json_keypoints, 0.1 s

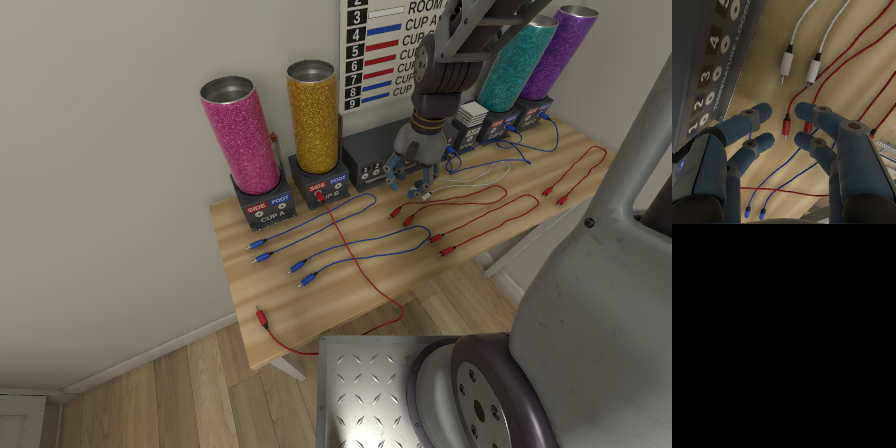R 712 27 74, 1 0 -100, -57 -82 0, 23, tips 19 -20 146, 18 19 147, -18 19 147, -18 -19 146. Base. Head 0 55. Camera 304 190 493, 58 0 -82, 0 -100 0
{"arm": {"points": [711.5, 27.3, 194.1, 724.5, 44.5, 74.1, 700.0, 9.6, 74.0], "thumb": [18.9, -19.6, 146.5], "index": [18.4, 19.1, 146.5], "middle": [-18.4, 19.1, 146.9], "ring": [-18.4, -19.0, 146.5]}, "base": [0.0, 0.0, 0.000], "head": [0.000, 0.957]}

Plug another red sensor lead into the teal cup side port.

{"arm": {"points": [702.6, 30.5, 186.1, 719.8, 43.6, 66.1, 686.6, 16.4, 66.0], "thumb": [18.9, -19.7, 146.5], "index": [18.4, 19.6, 146.3], "middle": [-18.4, 18.9, 146.9], "ring": [-18.4, -18.6, 146.8]}, "base": [0.1, 0.0, 0.000]}
